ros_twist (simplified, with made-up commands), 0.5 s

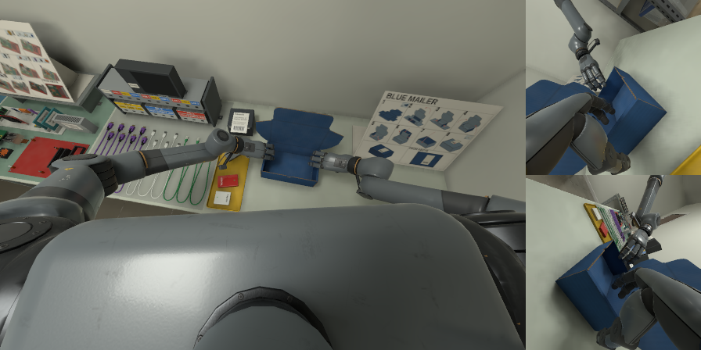R 409 -276 887, 49 1 -87, 23 96 14, 72, tips 17 9 124, 29 102 124, 6 93 125, -17 91 121. L 468 -12 882, 35 -25 -90, 24 95 -17, 71, tips 17 -9 124, 29 -102 124, 6 -91 125, -17 -91 121. Base. Head -3 69. Camera 104 -2 1568, 36 -2 -93, -5 -100 0

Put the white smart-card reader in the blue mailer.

right_twist: {linear: {x: 0.020, y: -0.074, z: 0.094}, angular: {x: 0.53, y: 0.13, z: -0.47}}
right_gripper: {position: 0.069}
right_thumb: {thumb_x: 0.000, thumb_y: 0.000, thumb_z: 0.000}
right_index: {index_x: -0.001, index_y: -0.016, index_z: 0.001}
right_middle: {middle_x: 0.000, middle_y: -0.014, middle_z: 0.000}
right_ring: {ring_x: 0.000, ring_y: -0.006, ring_z: 0.000}
left_twist: {linear: {x: -0.011, y: 0.015, z: 0.066}, angular: {x: 0.03, y: 0.22, z: -0.01}}
left_gripper: {position: 0.075}
left_thumb: {thumb_x: 0.000, thumb_y: 0.000, thumb_z: 0.000}
left_index: {index_x: 0.000, index_y: 0.013, index_z: 0.000}
left_middle: {middle_x: 0.000, middle_y: 0.006, middle_z: 0.000}
left_ring: {ring_x: 0.000, ring_y: 0.009, ring_z: 0.000}
cmd_vel: {linear: {x: 0.000, y: 0.000}, angular: {z: 0.000}}
head: {pan: 0.00, tilt: 0.00}
